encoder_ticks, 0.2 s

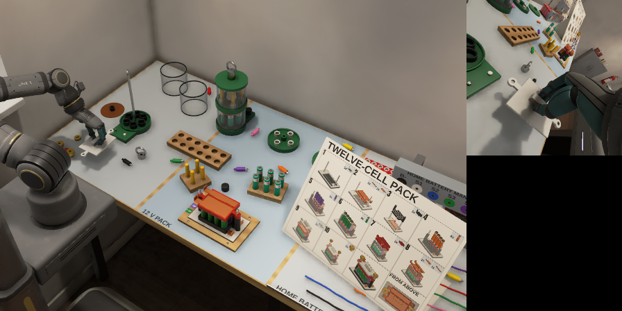R joints -107 65 -79 120 33 67 96, 334 133 902, 0 0 -100, 6 -100 0, 9, tips 13 27 104, 18 49 105, 3 49 105. Torso joints 566. Base. Camera -459 -913 2029, 60 40 -69, 56 -83 0
825,2785,1149,3413,2419,2812,3136,9,13,27,104,18,49,105,3,49,105,566,0,0,2048

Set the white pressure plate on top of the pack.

829,2717,1054,3469,2344,2718,2965,0,14,39,100,17,41,102,4,46,103,566,0,0,2048
